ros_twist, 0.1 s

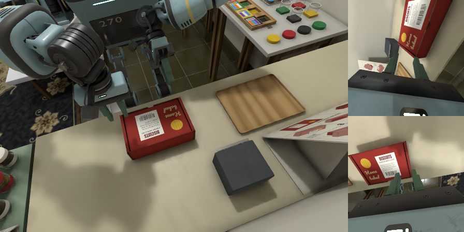R 594 -102 164, 0 0 -100, 0 -100 0, 30. L 497 80 130, 84 0 -54, -54 0 -84, 40. Base. Camera 913 -13 568, -53 11 -84, 33 94 -8

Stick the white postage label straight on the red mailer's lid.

finished: true
